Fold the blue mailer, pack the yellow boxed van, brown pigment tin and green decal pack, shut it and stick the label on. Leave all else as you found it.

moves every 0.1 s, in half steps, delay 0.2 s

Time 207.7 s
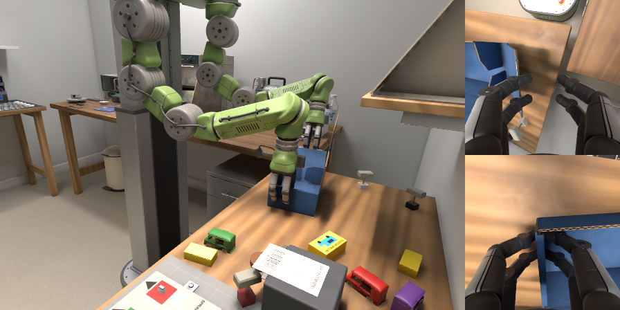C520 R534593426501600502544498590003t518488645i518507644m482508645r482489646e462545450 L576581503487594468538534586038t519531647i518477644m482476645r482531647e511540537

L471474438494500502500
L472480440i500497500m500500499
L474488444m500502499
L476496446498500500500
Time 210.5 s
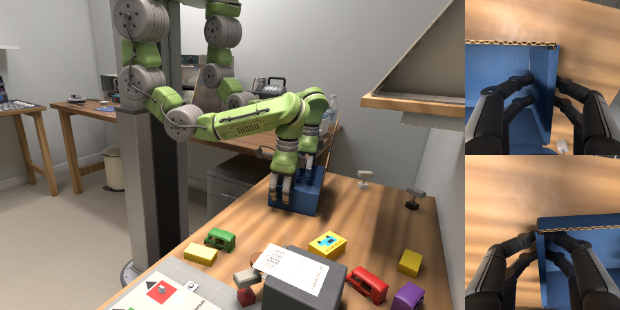C520 R534593426501600502544497590003t518488645i518507645m482508645r482489646e462545450 L561594469501600501541499591017t519517644i518484643m482484643r482517644e507544522

L500498504t500487494i500513495m500512495r500478489
L500500506t500488494i500514494
L500500506m500513494
Li500515493m500514493r500479488
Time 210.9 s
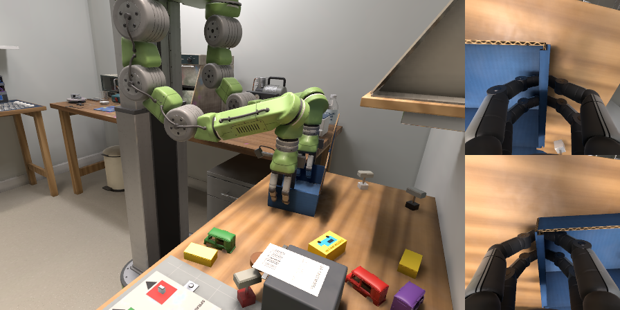C520 R534593426501600503544497590003t518488645i518507645m482508645r482489646e462545450 L562594470500600501541499591004t519510642i518491641m482490641r482510642e507544523

L498500502
hold
L498500500
hold
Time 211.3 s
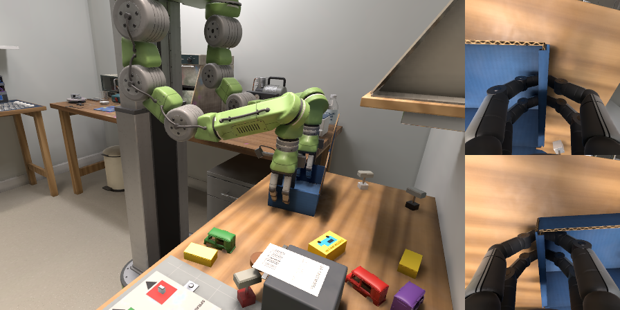C520 R534593426501600503544497590003t518488645i518507645m482508645r482489646e462545450 L562594471500600500541499591004t519510642i518490641m482490641r482510642e507544523

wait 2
Lt500494497i500508497m500508497r500489495
Rt499524486i501470482m501470483r501541469 Lt500501500i500501500m500501500r500499500
Li500499500m500499500r500501500
Lt500501500i500499500m500499500r500501500
Lt500501500i500498500m500498500r500501500
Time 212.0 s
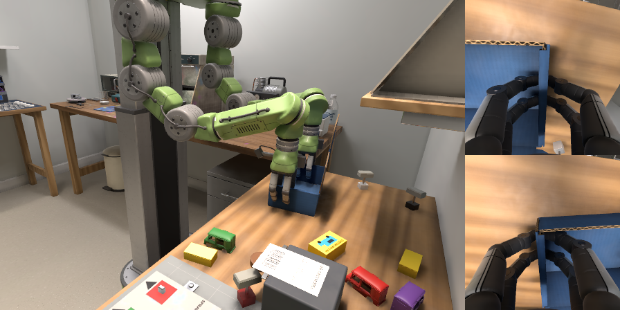C520 R534593426501600503544497590003t518488645i518507645m482508645r482489646e462545450 L562594471500600500541500591006t519511642i518489642m482489641r482511643e507544523

Lt500502500i500498500m500498500r500502500
Lt500510502i500490502m500490502r500511501
Lt500512503i500488503m500488503r500513502
Lt500511503i500489504m500489504r500511503
